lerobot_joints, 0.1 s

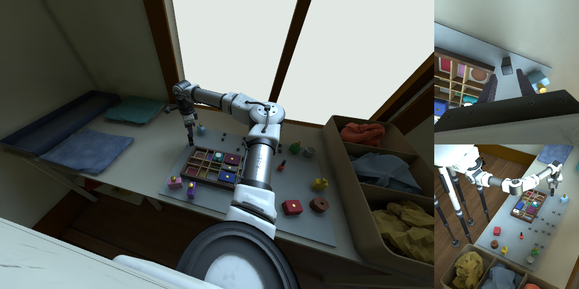R joints 10 99 -96 81 -80 85 -53, 748 300 114, -1 0 -100, 84 54 -1, 42. Torso joints 609. Base. Camera 247 21 620, 65 18 -74, 26 -97 0
{"j1.pos": 10.0, "j2.pos": 98.7, "j3.pos": -96.1, "j4.pos": 81.3, "j5.pos": -79.9, "j6.pos": 85.5, "j7.pos": -52.5, "grip.pos": 38, "t1.pos": 609.4, "forward.pos": 0.0, "left.pos": 0.0, "turn_left.pos": 0.0}

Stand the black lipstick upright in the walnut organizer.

{"j1.pos": 9.5, "j2.pos": 98.6, "j3.pos": -96.3, "j4.pos": 80.5, "j5.pos": -80.2, "j6.pos": 85.1, "j7.pos": -51.7, "grip.pos": 38, "t1.pos": 609.4, "forward.pos": 0.0, "left.pos": 0.0, "turn_left.pos": 0.0}
